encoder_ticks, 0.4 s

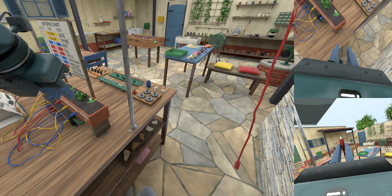R joints 147 53 -76 101 59 -64 51, 406 -241 862, 94 11 31, 11 -99 0, 13. L joints 134 62 -95 132 -80 92 -110, 370 220 412, 50 0 -87, 0 -100 0, 25. Torso joints 485. Base. Head 0 35. Camera 116 0 580, 82 0 -58, 0 -100 0
3716,2652,1187,3193,2714,1316,2628,13,3573,2758,973,3554,1139,3091,795,25,485,0,0,2048,2047,2451

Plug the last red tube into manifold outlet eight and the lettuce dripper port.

3714,2654,1187,3192,2713,1318,2627,0,3573,2755,972,3552,1139,3090,796,25,485,-38,38,1978,2046,2450
